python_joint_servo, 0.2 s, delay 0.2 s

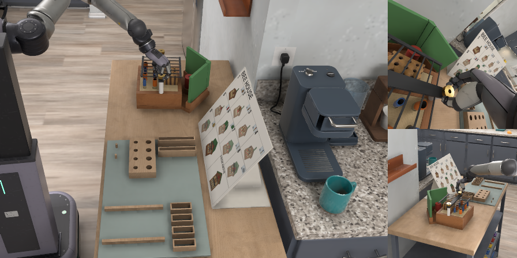R joints 111 24 -84 114 87 -34 -13, 83 -604 976, 1 0 -100, -60 -80 -1, 19, tips 11 24 104, 20 56 105, 5 56 105, -8 36 47. Torso joints 795. Base. Camera -1289 -403 1897, 74 -19 -65, -19 -98 6
arm.servo_j([1.930, 0.415, -1.466, 1.986, 1.512, -0.586, -0.230])
arm.gripper.move(0.019)
arm.move_thumb(0.011, 0.024, 0.104)
arm.move_index(0.020, 0.056, 0.105)
arm.move_middle(0.005, 0.056, 0.105)
arm.move_ring(-0.008, 0.036, 0.047)
torso.move(0.795)
base.move(0.000, 0.000, 0.000)

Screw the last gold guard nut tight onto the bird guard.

arm.servo_j([1.567, 0.478, -1.535, 1.649, 1.042, -1.157, 1.026])
arm.gripper.move(0.005)
arm.move_thumb(0.016, 0.039, 0.100)
arm.move_index(0.019, 0.047, 0.103)
arm.move_middle(0.005, 0.048, 0.102)
arm.move_ring(-0.008, 0.037, 0.046)
torso.move(0.794)
